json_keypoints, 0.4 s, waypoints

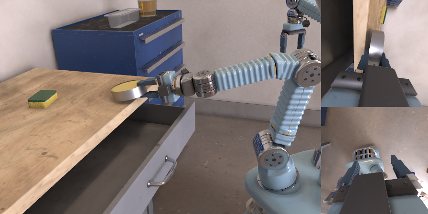R 425 -202 19, 0 0 -100, 0 -100 0, 94. L 240 626 37, 70 70 -17, 12 12 98, 33. Camera -764 963 435, 85 -34 -41, -39 -92 -5
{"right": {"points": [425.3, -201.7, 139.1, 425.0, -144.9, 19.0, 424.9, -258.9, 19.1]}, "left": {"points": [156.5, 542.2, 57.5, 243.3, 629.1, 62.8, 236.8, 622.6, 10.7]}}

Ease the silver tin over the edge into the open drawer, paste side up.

{"right": {"points": [424.9, -202.6, 139.0, 424.7, -145.5, 19.0, 424.7, -259.5, 19.0]}, "left": {"points": [89.8, 473.3, 104.2, 169.6, 553.7, 63.3, 163.7, 547.7, 44.9]}}
